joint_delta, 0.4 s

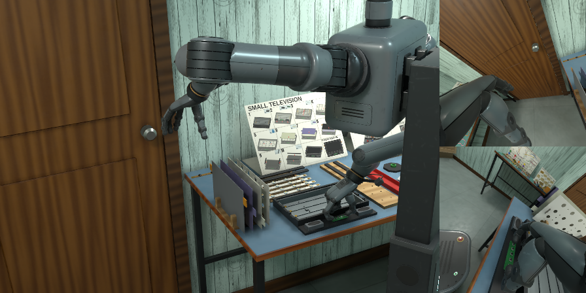R joints -45 21 -23 112 37 -36 -56, 205 -173 20, 0 0 -100, 64 77 0, 30, tips 17 15 108, 27 78 108, 6 45 64, -14 43 56. L joints 83 85 -87 118 -116 54 -117, 528 199 402, 0 1 -100, -100 0 0, 96, tips 17 13 122, 29 -106 123, 6 -107 125, -18 -107 121. Torso joints 867. Base. Camera -432 1310 968, 56 -73 -39, -81 -59 -5

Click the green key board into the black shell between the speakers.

R516500497471512511492485t500504501i500496500m500500500r500500501 L501494500493503502497500 T499 B500500500
